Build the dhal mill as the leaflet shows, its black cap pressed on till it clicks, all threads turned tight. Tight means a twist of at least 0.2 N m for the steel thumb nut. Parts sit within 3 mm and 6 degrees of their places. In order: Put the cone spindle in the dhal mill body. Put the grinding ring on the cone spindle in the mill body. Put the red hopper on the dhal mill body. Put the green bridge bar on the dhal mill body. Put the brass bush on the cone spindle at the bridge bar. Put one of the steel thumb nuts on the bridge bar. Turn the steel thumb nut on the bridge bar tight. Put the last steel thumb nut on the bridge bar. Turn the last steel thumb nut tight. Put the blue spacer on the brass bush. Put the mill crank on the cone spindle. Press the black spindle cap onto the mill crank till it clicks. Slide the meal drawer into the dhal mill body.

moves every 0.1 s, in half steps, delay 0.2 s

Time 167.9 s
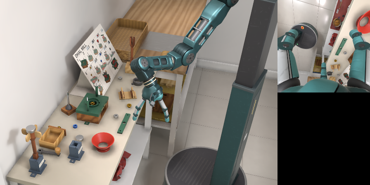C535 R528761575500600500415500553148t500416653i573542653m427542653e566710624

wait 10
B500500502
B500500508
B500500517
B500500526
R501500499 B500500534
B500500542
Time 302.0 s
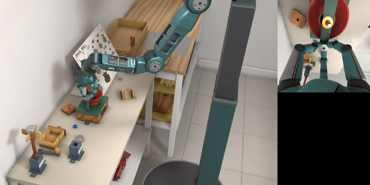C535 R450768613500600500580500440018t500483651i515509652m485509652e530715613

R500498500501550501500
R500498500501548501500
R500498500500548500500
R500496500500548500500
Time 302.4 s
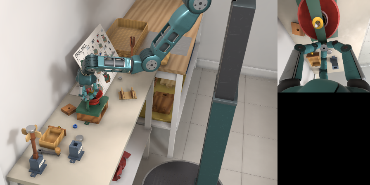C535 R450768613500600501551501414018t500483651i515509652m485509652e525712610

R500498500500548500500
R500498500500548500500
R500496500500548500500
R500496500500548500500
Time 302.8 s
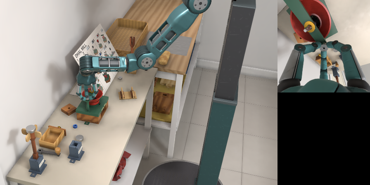C535 R450768613500600501524501403018t500483651i515509652m485509652e519708609

R500498500500550500500
R500498500500550500500
R500496500500548500500
R500496500500536500500
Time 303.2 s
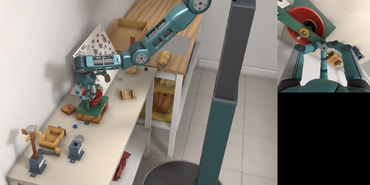C535 R450768613500600500485500401018t500483651i515509652m485508652e513702608

R500496500500526500500
R500496500500520500500
R500496500500518500500
R500498500500518500500
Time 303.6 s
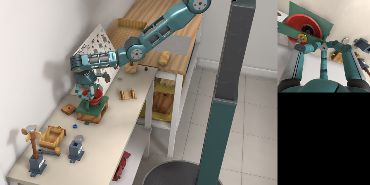C535 R450768613500600500465500406018t500483651i515509652m485509652e508697608

R500500500500498500500
hold
hold
hold
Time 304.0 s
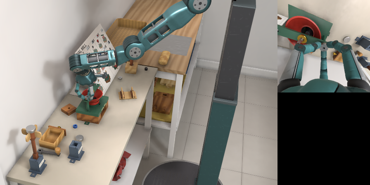C535 R450768613500600500461500408018t500483651i515509652m485508652e506695608

hold
Rt500528482i464480471m536480471
Rt500510495i486492493m514492493
Rt500499500i500500501m500500501
Rt500499500i501500500m499500500
Rt500499499i501501499m499501499
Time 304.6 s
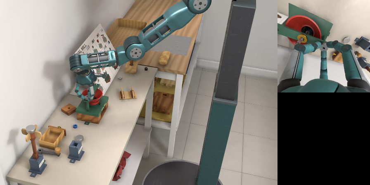C535 R450768613500600500462500408019t500482651i515509652m485509652e507696608

Rt500499499i501501499m499501499
Rt500495500i505503499m495503499
Rt500493501i506503500m494504500
Rt500496501i504502500m495503500
